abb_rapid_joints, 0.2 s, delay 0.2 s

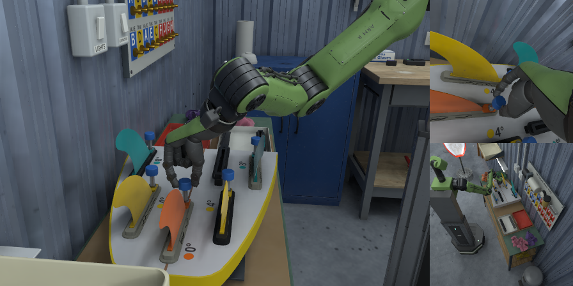R joints 21 40 86 -108 84, 465 -527 159, 0 0 -100, -16 -99 0, 2, tips 3 35 124, 27 61 126, 7 44 70, -10 42 62. Torso joints 778. Base. Camera 1016 -198 485, -84 -41 -36, -44 90 1
MoveAbsJ [21.0,40.1,85.6,-107.7,84.2], vmax, fine, tool0;
g_MoveTo 2.5;
Set_thumb [2.7,35.1,124.1];
Set_index [27.3,60.9,125.7];
Set_middle [6.9,44.4,70.2];
Set_ring [-10.0,41.5,61.9];
Set_torso [778.0];
Set_base [0.0,0.0,0.0];

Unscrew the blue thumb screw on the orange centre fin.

MoveAbsJ [20.9,40.1,85.7,-107.7,84.2], vmax, fine, tool0;
g_MoveTo 7.6;
Set_thumb [-0.9,30.5,124.2];
Set_index [29.9,64.3,125.8];
Set_middle [6.9,44.5,69.6];
Set_ring [-10.0,41.5,62.0];
